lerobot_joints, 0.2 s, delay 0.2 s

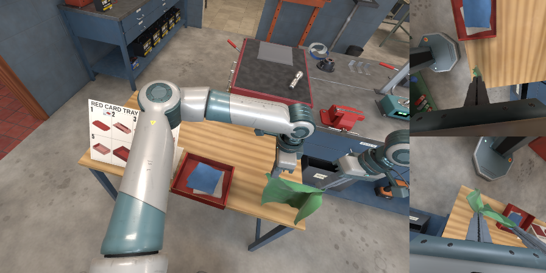R joints 100 45 -91 111 -76 82 -132, 558 -173 1070, -1 22 -98, -30 93 21, 2. L joints 101 20 -92 104 101 -81 -5, 553 -15 1070, 1 -15 -99, 100 4 0, 1. Torso joints 733. Base. Camera 167 178 1650, 62 12 -78, 29 -95 8
{"right_j1.pos": 99.8, "right_j2.pos": 45.3, "right_j3.pos": -91.0, "right_j4.pos": 111.3, "right_j5.pos": -76.1, "right_j6.pos": 81.8, "right_j7.pos": -131.8, "right_grip.pos": 2, "left_j1.pos": 101.0, "left_j2.pos": 20.2, "left_j3.pos": -91.9, "left_j4.pos": 103.8, "left_j5.pos": 100.8, "left_j6.pos": -80.8, "left_j7.pos": -4.6, "left_grip.pos": 1, "t1.pos": 732.5, "forward.pos": 0.0, "left.pos": 0.0, "turn_left.pos": 0.0}

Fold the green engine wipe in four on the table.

{"right_j1.pos": 93.8, "right_j2.pos": 39.7, "right_j3.pos": -92.6, "right_j4.pos": 101.1, "right_j5.pos": -83.1, "right_j6.pos": 77.8, "right_j7.pos": -145.6, "right_grip.pos": 0, "left_j1.pos": 96.1, "left_j2.pos": 20.2, "left_j3.pos": -95.6, "left_j4.pos": 95.1, "left_j5.pos": 95.2, "left_j6.pos": -77.5, "left_j7.pos": -13.8, "left_grip.pos": 0, "t1.pos": 732.4, "forward.pos": -0.1, "left.pos": 0.0, "turn_left.pos": 0.0}
